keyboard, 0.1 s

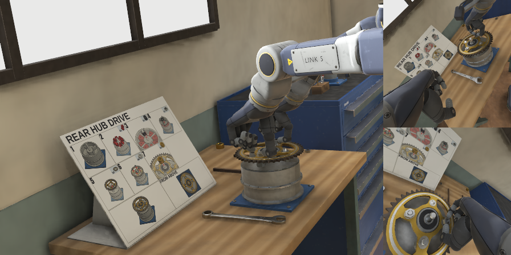R 177 411 1371, 0 100 1, -62 -1 79, 8, tips 17 30 106, 19 62 108, 6 45 63, -10 43 56, -22 42 51. L 96 342 1062, 0 100 0, 54 0 -84, 15, tips 18 -26 106, 17 -68 108, 6 -43 74, -10 -40 66, -21 -39 60. Base. Camera 544, -3 24 97, 99 12 0

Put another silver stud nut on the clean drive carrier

R> z5
